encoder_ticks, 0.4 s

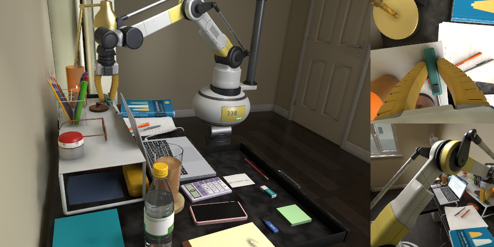R joints 69 52 111 -10 92 -75, 238 -675 216, -17 -2 -98, -10 99 0, 21. Torso joints 40. Camera 1458 -774 590, -87 33 -37, 33 94 5
2837,2637,3311,1938,3100,1190,21,40

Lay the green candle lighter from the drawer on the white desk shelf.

2837,2637,3311,1938,3100,1190,38,40
